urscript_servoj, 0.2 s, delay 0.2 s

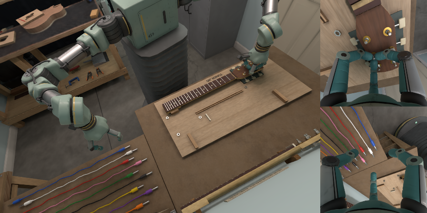R joints 92 77 -85 101 -129 119 52, 420 -483 164, 0 0 -100, -36 93 0, 80, tips 0 -48 147, 42 24 147, -42 24 147. L joints 101 51 -120 99 -111 82 -157, 490 325 53, -2 3 -100, -100 -1 2, 7, tips 0 12 132, 10 -6 132, -10 -5 133. Torso joints 397. Base. Camera 779 -344 739, -51 17 -84, 55 82 -16
servoj([1.6097, 1.3463, -1.4820, 1.7574, -2.2473, 2.0801, 0.9097]) # right
rq_move(111) # right
set_thumb([0.000, -0.048, 0.147]) # right
set_index([0.042, 0.024, 0.147]) # right
set_middle([-0.042, 0.024, 0.147]) # right
servoj([1.7638, 0.8845, -2.0973, 1.7354, -1.9323, 1.4392, -2.7349]) # left
rq_move(242) # left
set_thumb([0.000, 0.012, 0.132]) # left
set_index([0.010, -0.006, 0.132]) # left
set_middle([-0.010, -0.005, 0.133]) # left
set_torso([0.397])
set_base([0.000, 0.000, 0.0000])

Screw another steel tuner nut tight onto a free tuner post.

servoj([1.6072, 1.3473, -1.4818, 1.7592, -2.2463, 2.0765, 0.9122]) # right
rq_move(112) # right
servoj([1.7289, 0.9060, -2.0269, 1.7377, -1.9658, 1.4912, -1.9074]) # left
rq_move(234) # left
set_thumb([0.000, 0.014, 0.132]) # left
set_index([0.012, -0.007, 0.132]) # left
set_middle([-0.012, -0.006, 0.133]) # left
set_torso([0.398])
set_base([0.000, 0.000, -0.0001])
